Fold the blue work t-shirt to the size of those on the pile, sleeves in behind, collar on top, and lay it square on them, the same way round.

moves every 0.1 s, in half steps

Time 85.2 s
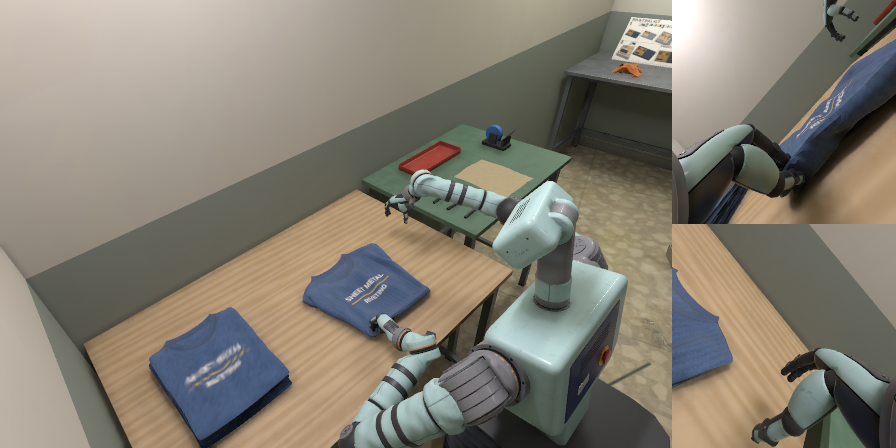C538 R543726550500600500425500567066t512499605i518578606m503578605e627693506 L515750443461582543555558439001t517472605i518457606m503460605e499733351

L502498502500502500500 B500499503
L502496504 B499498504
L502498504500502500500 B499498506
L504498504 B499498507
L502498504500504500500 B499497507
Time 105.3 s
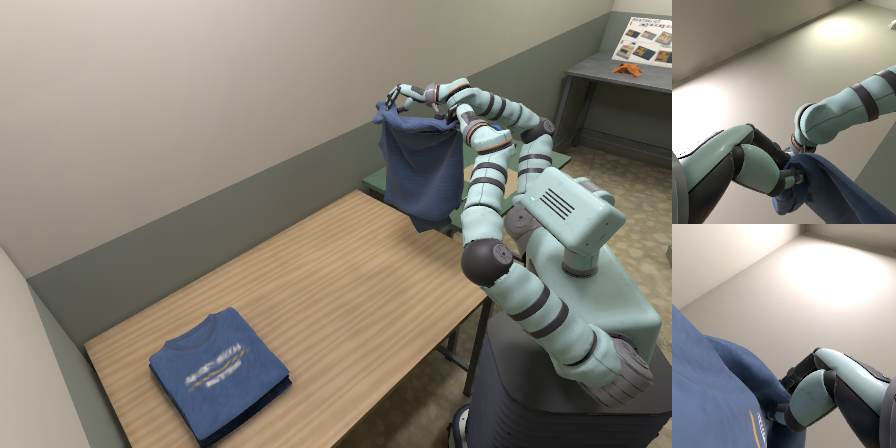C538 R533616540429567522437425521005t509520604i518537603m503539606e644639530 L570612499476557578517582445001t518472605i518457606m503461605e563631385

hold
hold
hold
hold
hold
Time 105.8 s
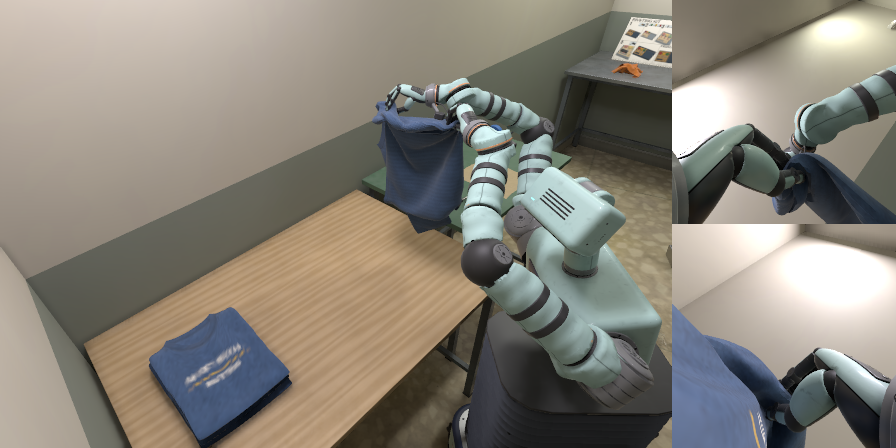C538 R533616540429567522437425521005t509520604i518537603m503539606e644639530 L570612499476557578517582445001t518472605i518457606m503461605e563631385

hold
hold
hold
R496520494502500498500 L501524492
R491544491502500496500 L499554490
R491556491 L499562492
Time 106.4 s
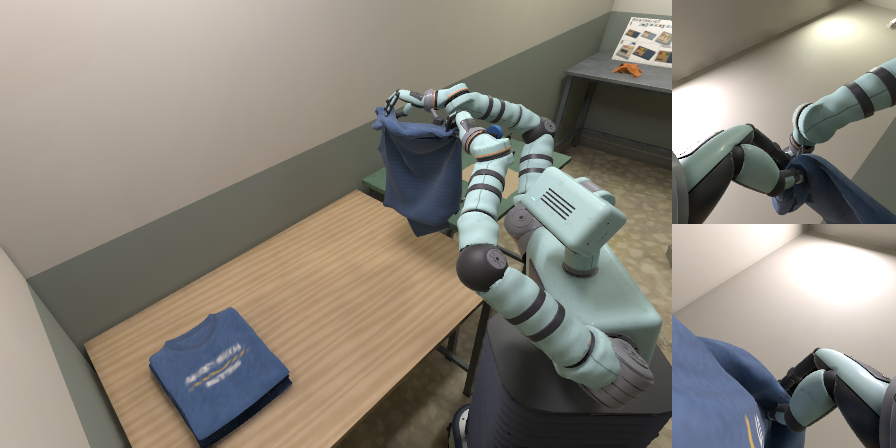C538 R532622539430567523436426520005t509520604i518537603m503539606e645639530 L570618498476557578517582445000t518472605i518457606m503461605e560635385

R491560489500500498500 L497562490
R483560481 L485562481498498500500
R472558472500496498500 L472558472494494500500e472530474
R462558467500494498500 L465556465492494497500e475522466
R461558465500496498500 L463558463492494497500
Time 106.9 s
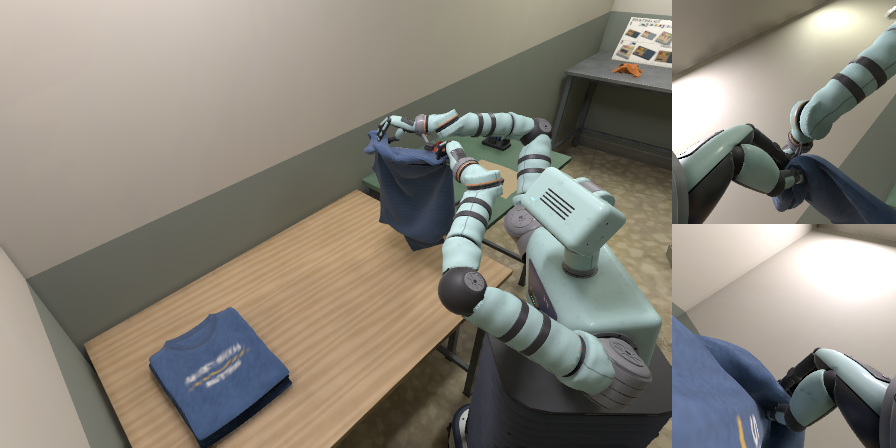C538 R526638535431569521434427519005t509520604i518537603m503539606e643641532 L564634494474559576519581444001t518472605i518457606m503461605e552645379

R457560461498496498500 L457560461494494498500
R453562458498494496500 L455562458494494498500
R451564456500492496500 L453562456492494497500
R451564456500492498500 L451564454492494497500
R451564456500494498500 L451564454494494498500e481538454
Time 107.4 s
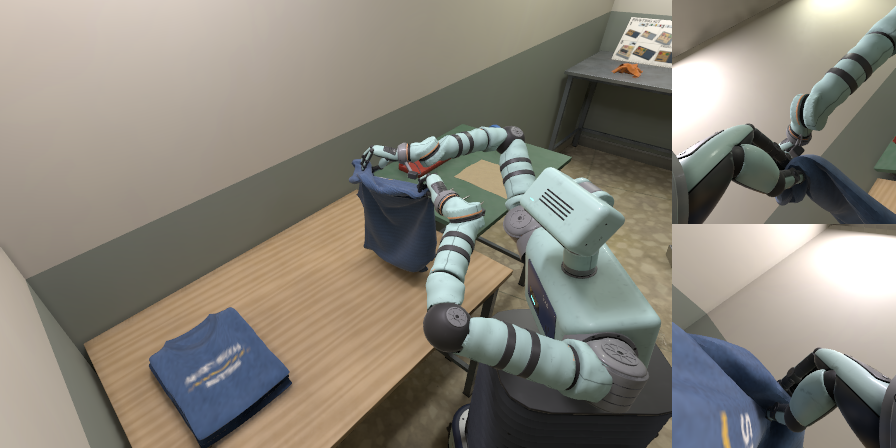C538 R511658523432572516430430516005t510520604i518537603m503539606e626650540 L550655482471565571525576440001t518472605i518457606m503461605e544657368

R451564456500494496500 L451564456494494498500
R451562456500494498500 L453564456494494498500
R451564456498494498500 L453564456492492497500
R451564456498492498500 L451562456492492497500
R451562456500492498500 L451562456494494498500
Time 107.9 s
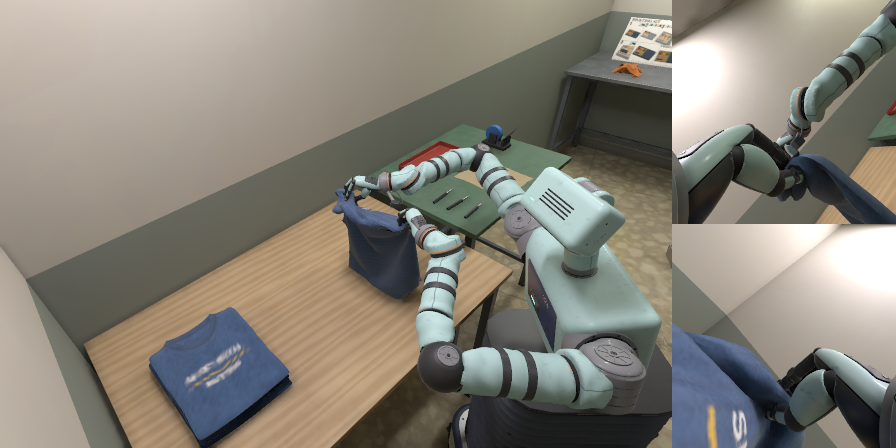C538 R497678511434574511427433512005t510520604i518537604m503539606e606666543 L535674470468569565530572438001t518472605i518457606m503461605e541669355

R451562456500494496500e431558487 L451564456494494496500e497536456
R451564456500494496500e433556483 L451564454494494496500e501530460
R451564456500494498500e439558479 L451562454494494498500
R453564456500494498500 L453562456494494498500
R455558458500494496500 L457558461494492498500
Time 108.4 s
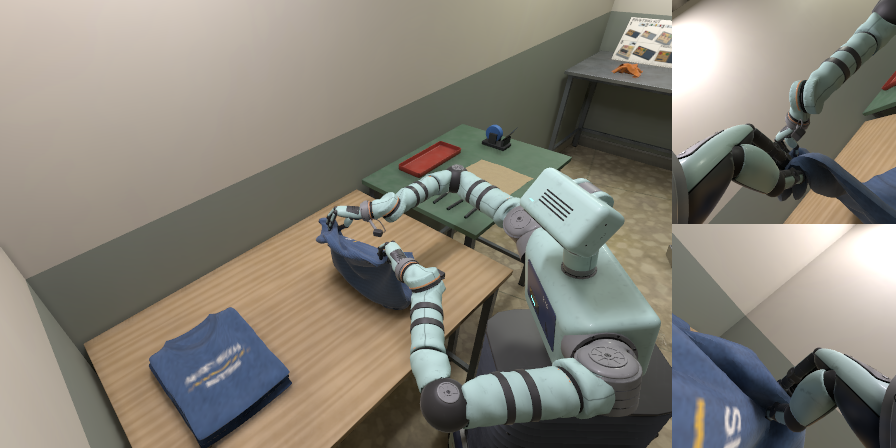C538 R482697499436577508424436508005t510520604i518537604m503539606e589682538 L521693458467573559536568436001t518472605i518457606m503461605e541680343

R459552463500494494500 L461552463496492498500
R463550463500494494500 L463552463496494498500
R463548463500494494500 L463552463496494498500
R463550463500494494500 L463550463496494498500
R463550465498496494500 L463550463496492498500e508520481
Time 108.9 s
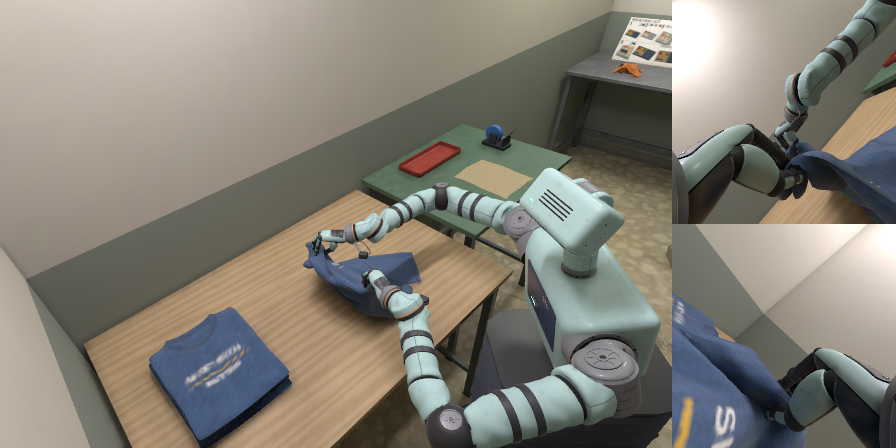C538 R472711490441580504420440504005t510520604i518537604m503539606e577692529 L510708449465576554541565436001t518472605i518457606m503461605e543689336

R463550463498496494500 L463552463496492498500
R461550463500494494500 L463552463496494498500
R461552465500494494500e460518453 L463550463496494496500
R463550465500496494500 L461550463496492496500
R463548463500496494500 L461550463496492498500
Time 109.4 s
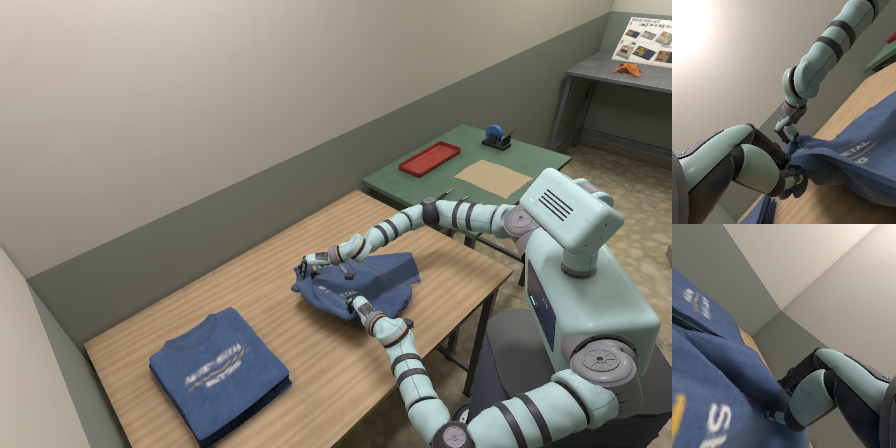C538 R459729479447585501415447501005t510520604i518537603m503539606e567698517 L498725438464579549548561437001t518472605i518457606m503461605e545695331

R463548463500494494500 L463552463496494498500
R463550465500494494500 L463552463496494498500
R463548465500496494500 L465548465496494498500
R470538472500498494500 L470538472496494498500
R478526478500498496500 L478528478
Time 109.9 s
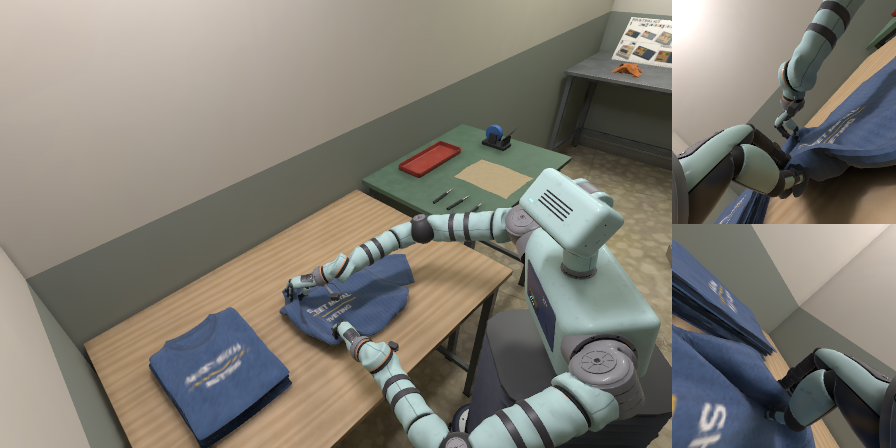C538 R448743470452588499412452497005t510520604i518537603m503539606e557702500 L487739428463582544553557437001t518472605i518457606m503461605e547701330

R481524481500500496500 L481524481498496498500
R481522481500500496500 L481522481498496498500
R482522479500500496500 L481522481498496498500
R483520481 L481522481
R493508487 L489512487498498500500
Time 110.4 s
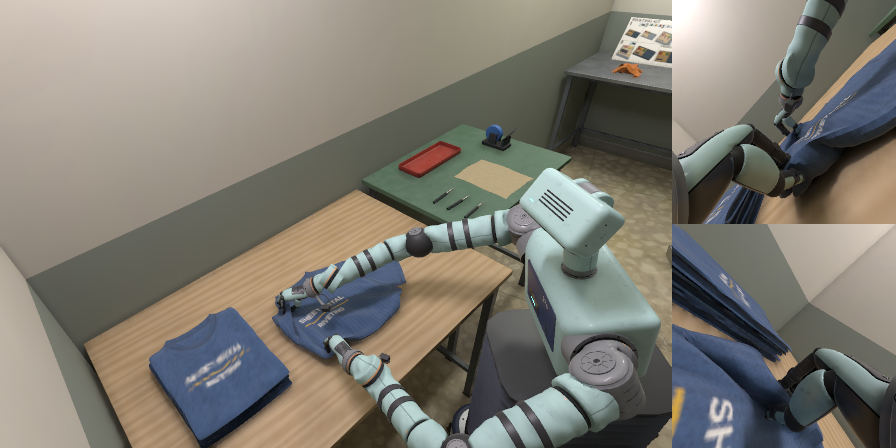C538 R442750464456590498410456496005t510520604i518537603m503539606e552702483 L481747423464583542555556438001t518472605i518457606m503461605e548704330

R502502496502502500500
hold
R506502500500500500500
hold
hold
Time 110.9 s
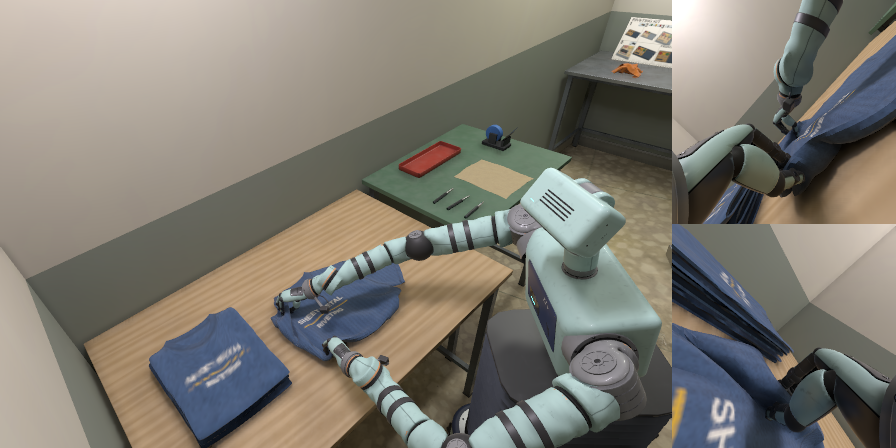C538 R442750464456590499410456496005t510520604i518537603m503539606e552701481 L481747422463583541556555438001t518472605i518457606m503461605e548704331

R506496500
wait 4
R506496500
hold
hold
hold
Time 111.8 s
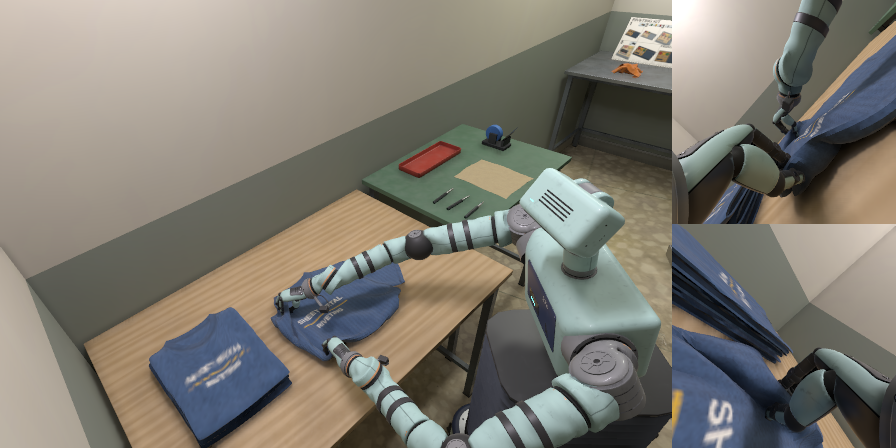C538 R442750464456590499410456497005t510520604i518537603m503539606e551701482 L481747422463583541556555438001t518472605i518457606m503461605e548704330

Rt506534487i497482489m502488492 Lt500466483m501510494
Rt505524494i499495497m501500498 Lt498479492i499512495m500499499
Rt503499501i501521504m500523502 Lt495507500i500486501m499477502
Rt502480501i500536503m500537501 Lt495527500i500469501m500462501
Rt502475500i499536500m500531499 Lt495531499i499469499m501468499
Rt502475498i498526497m501517497 Li498475497m501483498
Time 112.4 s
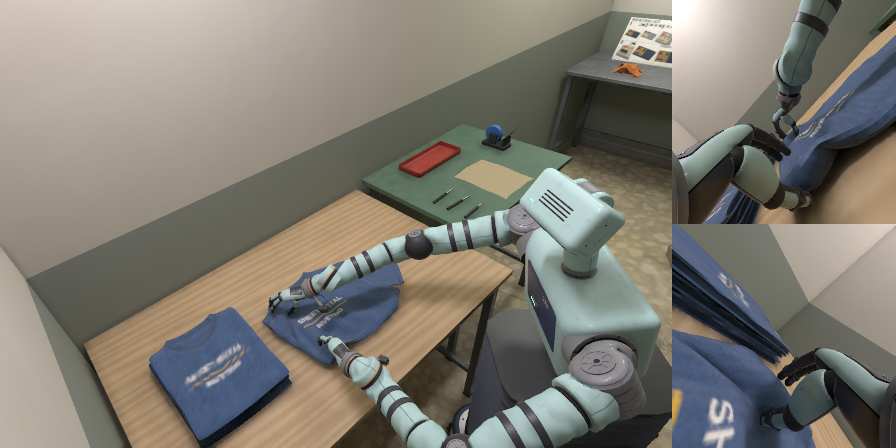C538 R441749464456590499410456496050t512511606i518574607m503574607e551701482 L481747422463583541556555438058t513497605i519427607m503425606e548703330

R508500499t502477497i499511498m500509498 Lt499509499i499489498m500493499
Rt502478496i500503499 Lt500502500
Rt502480496m500503500 Lm500498500
Rt502482496
Rt502484496
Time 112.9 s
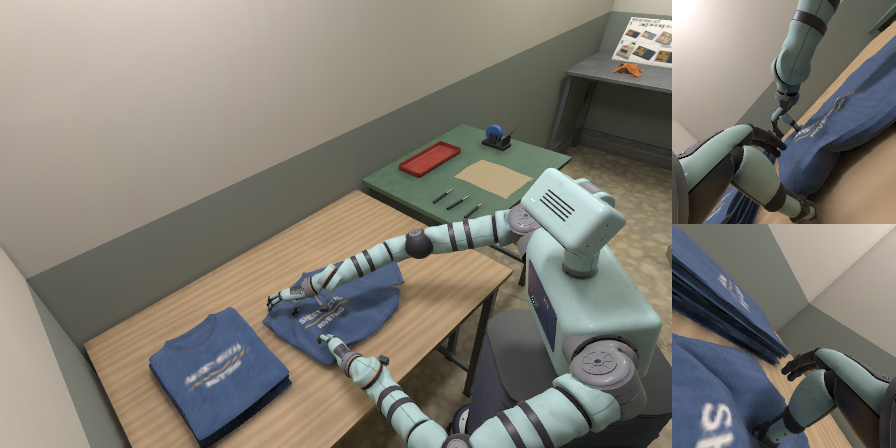C538 R442748463456590499410456496068t512499604i518580605m503580606e551700482 L481747422463583541556555438069t512501605i518420605m503420606e548704330

R506512502t502485496
R508514503
R508512503
R506508502t503486497
R508504503 L502496500
